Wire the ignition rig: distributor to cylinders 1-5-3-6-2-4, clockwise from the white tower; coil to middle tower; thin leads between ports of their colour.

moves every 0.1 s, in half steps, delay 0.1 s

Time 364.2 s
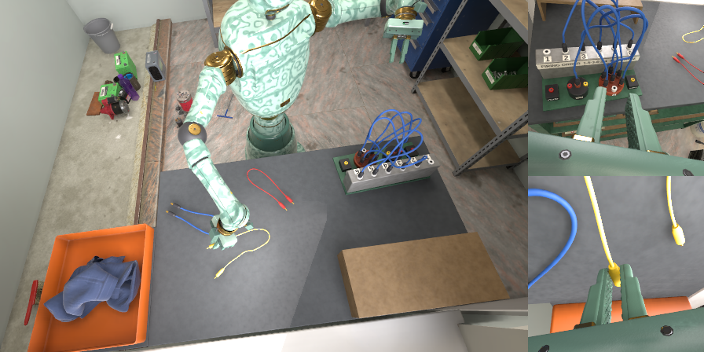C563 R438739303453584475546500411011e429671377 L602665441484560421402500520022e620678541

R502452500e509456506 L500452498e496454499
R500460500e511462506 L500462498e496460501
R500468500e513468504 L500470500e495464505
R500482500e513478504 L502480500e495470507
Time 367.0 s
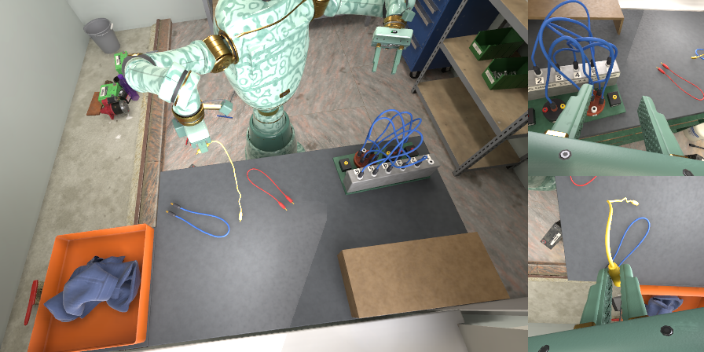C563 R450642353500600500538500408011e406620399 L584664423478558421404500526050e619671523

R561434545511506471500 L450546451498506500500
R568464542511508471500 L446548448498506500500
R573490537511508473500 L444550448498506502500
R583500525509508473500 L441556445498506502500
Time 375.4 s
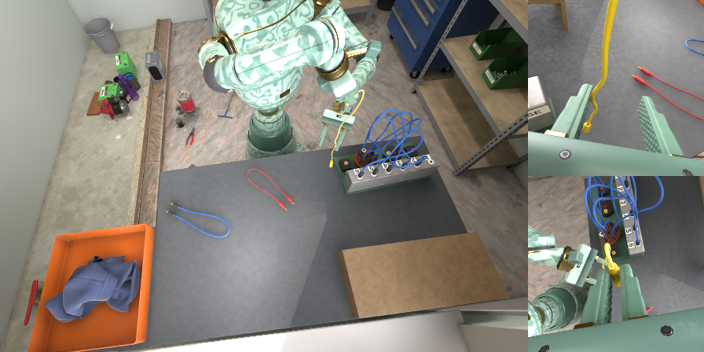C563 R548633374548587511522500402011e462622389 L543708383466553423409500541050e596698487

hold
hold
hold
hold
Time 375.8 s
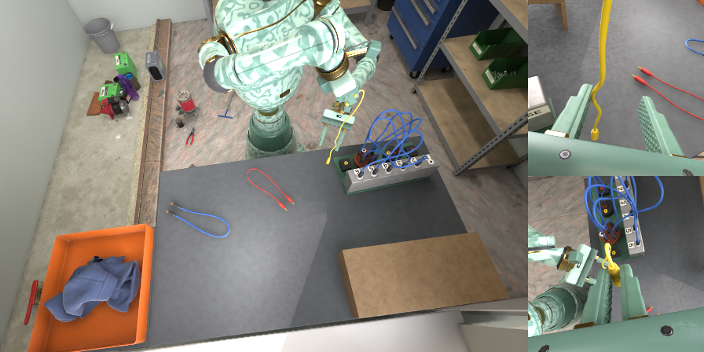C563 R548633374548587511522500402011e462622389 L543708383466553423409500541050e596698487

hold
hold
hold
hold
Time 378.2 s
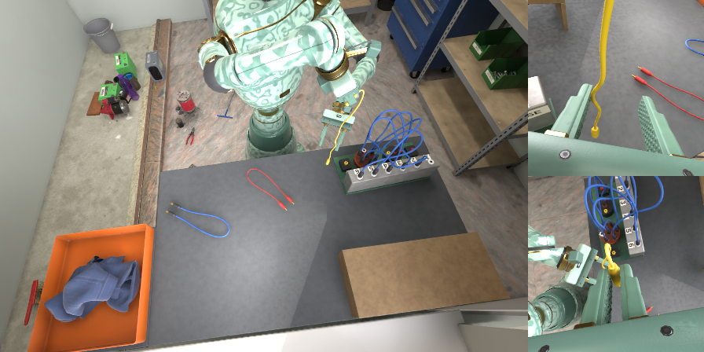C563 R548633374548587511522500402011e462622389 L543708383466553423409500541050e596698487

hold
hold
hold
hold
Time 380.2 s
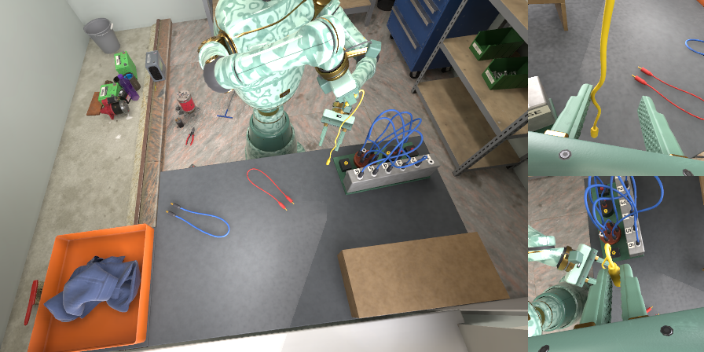C563 R548633374548587511522500402011e462622389 L543708383466553423409500541050e596698487

hold
hold
hold
hold
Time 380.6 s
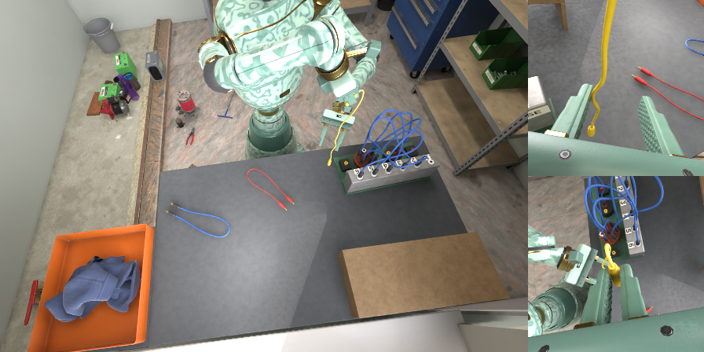C563 R548633374548587511522500402011e462622389 L543708383466553423409500541050e596698487

hold
hold
hold
hold
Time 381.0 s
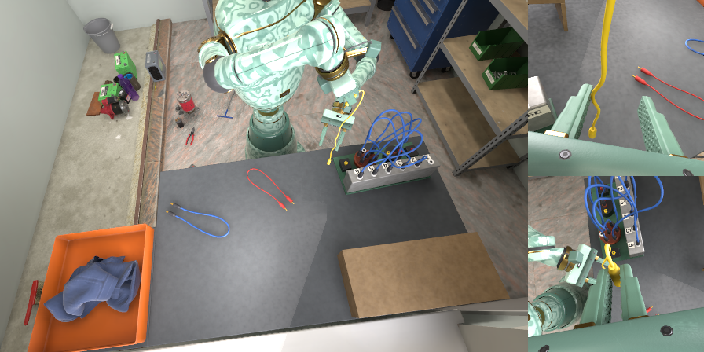C563 R548633374548587511522500402011e462622389 L543708383466553423409500541050e596698487

hold
hold
hold
hold
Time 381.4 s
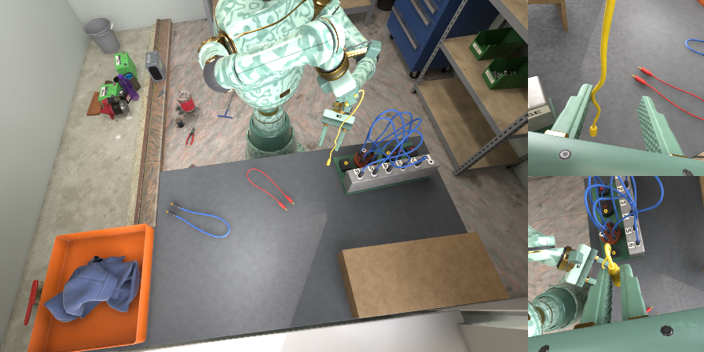C563 R548633374548587511522500402011e462622389 L543708383466553423409500541050e596698487

hold
hold
hold
hold
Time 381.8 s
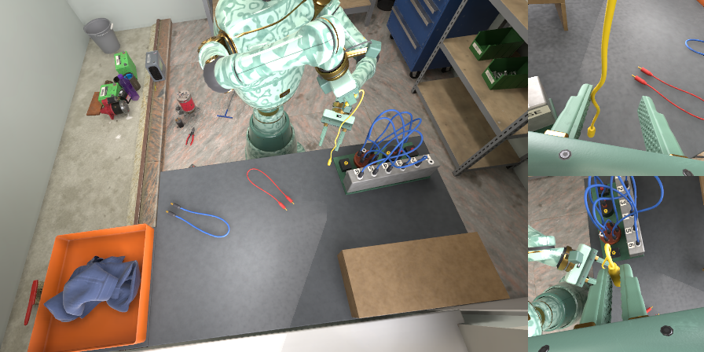C563 R548633374548587511522500402011e462622389 L543708383466553423409500541050e596698487

hold
hold
hold
hold
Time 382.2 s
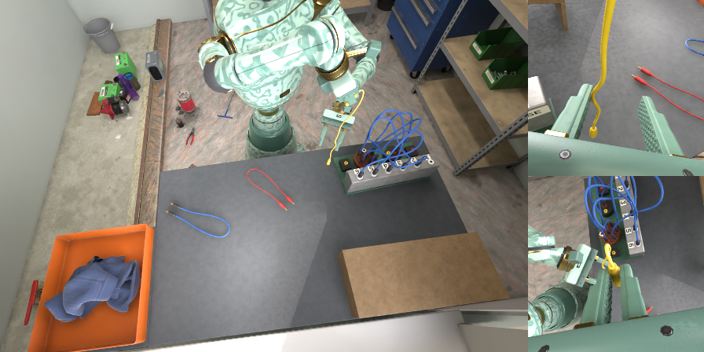C563 R548633374548587511522500402011e462622389 L543708383466553423409500541050e596698487

hold
hold
hold
hold
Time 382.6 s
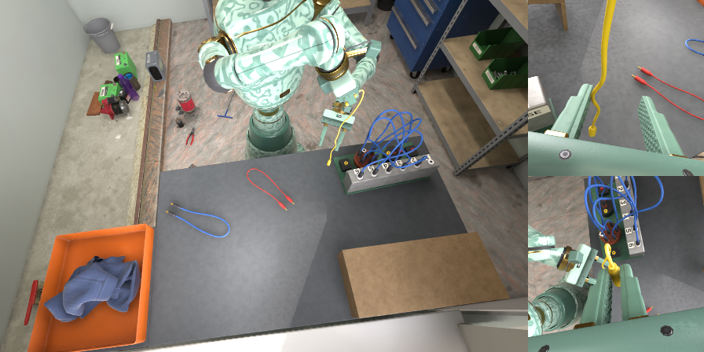C563 R548633374548587511522500402011e462622389 L543708383466553423409500541050e596698487

L500502502500500500510
L508518510
L516540515
L519566509
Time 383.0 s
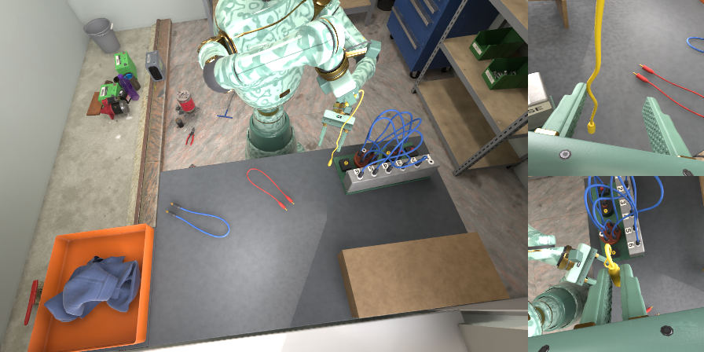C563 R548633374548587511522500402011e462622389 L545711384466553423409500541060e596699489

L516582493
L498578463
L482562438498500500500
L476542437
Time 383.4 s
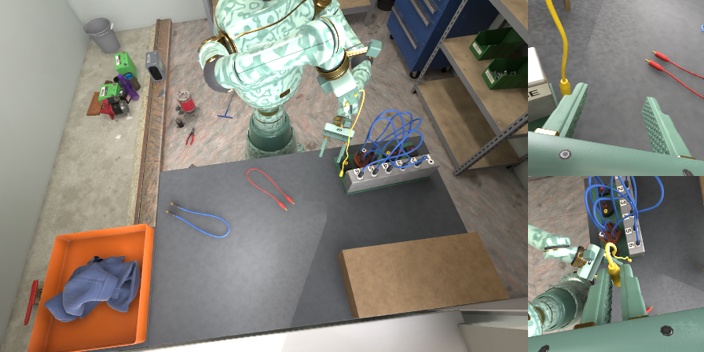C563 R548633374548587510522500402011e462622389 L546727379465553423409500541060e592706491

L479524448
L484510465
L489502480
L495500491
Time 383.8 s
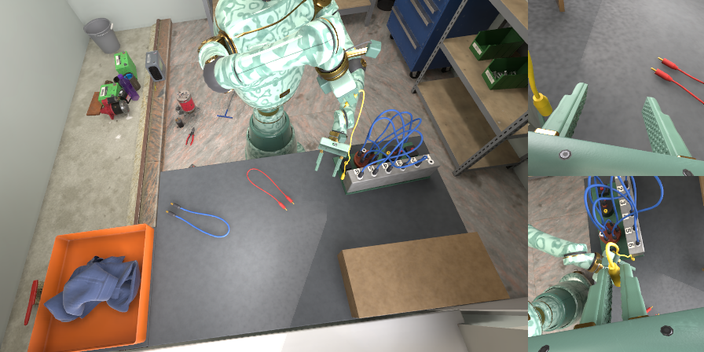C563 R548633374548587511522500402011e462622389 L542733369465553422409500541060e583706481

hold
hold
hold
hold
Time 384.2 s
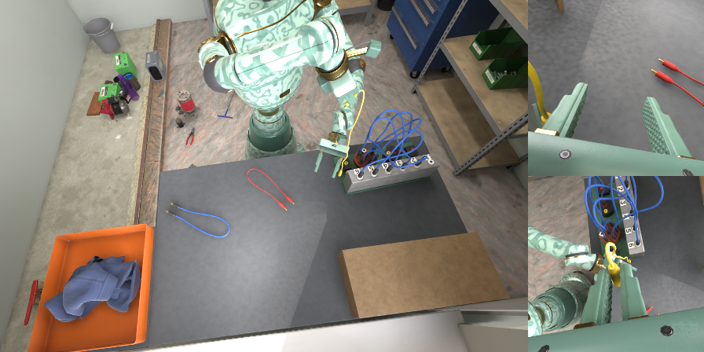C563 R548633374548587511522500402011e462622389 L542733368465553422409500541060e582706480

hold
hold
hold
hold
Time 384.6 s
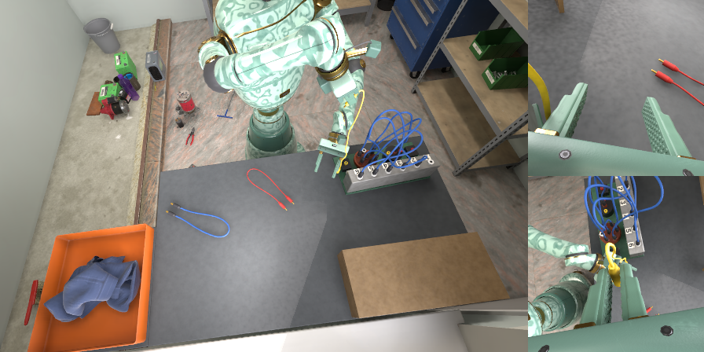C563 R548633374548587511522500402011e462622389 L542733368465553422409500541060e582706480

hold
hold
hold
hold
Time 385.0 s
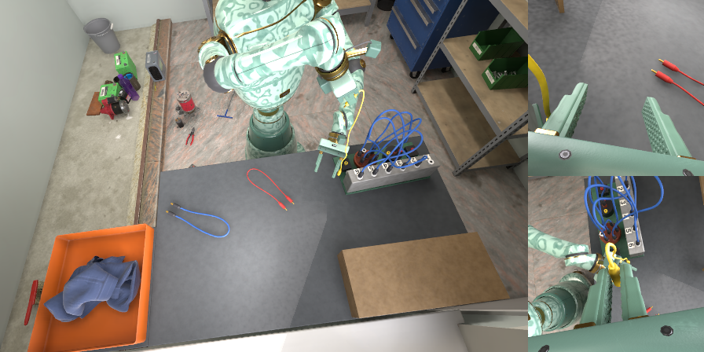C563 R548633374548587511522500402011e462622389 L542733368465553422409500541060e582706480

hold
hold
hold
hold
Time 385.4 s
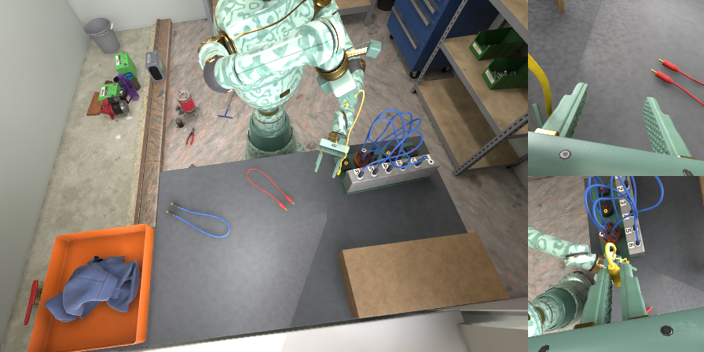C563 R548633374548587511522500402011e462622389 L542733368465553422409500541060e582706480

hold
hold
hold
hold
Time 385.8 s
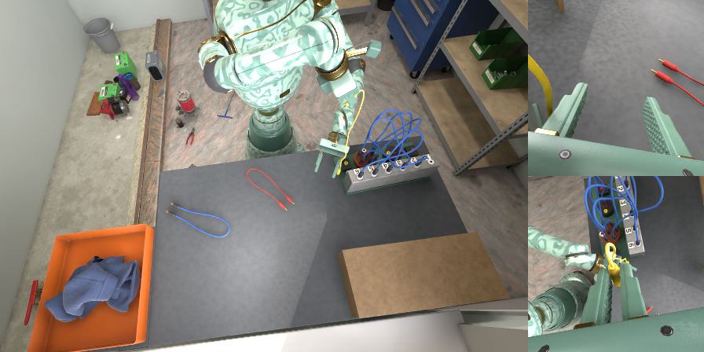C563 R548633374548587511522500402011e462622389 L542733368465553422409500541060e582706480

hold
hold
L501498504500500500480
L503496507
L503498509
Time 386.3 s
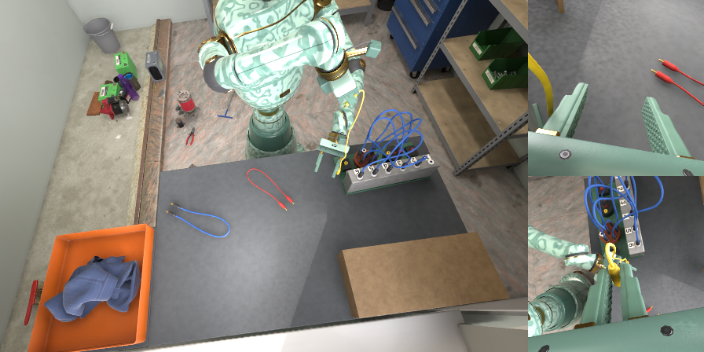C563 R548633374548587511522500402011e462622389 L542733368465553422409500541046e582706481

L503500509
L503498509
L503498509
L503500509
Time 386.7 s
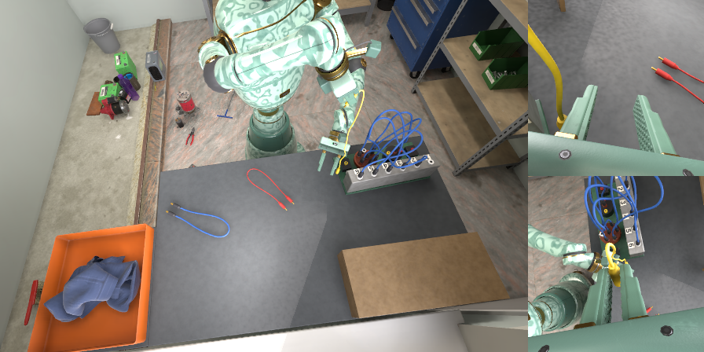C563 R548633374548587511522500402011e462622389 L543732370466553422409500541040e584706482

L503500509
L503500509
L503498509
L503498509
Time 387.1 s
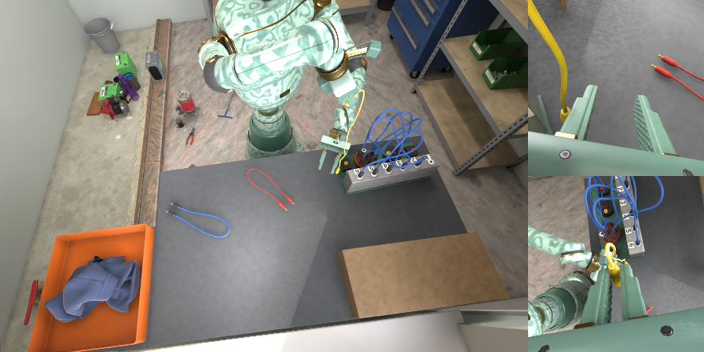C563 R548633374548587511522500402011e462622389 L543732372466553422409500541040e585707484

L503500509
L504500513
L507498517
L510498524
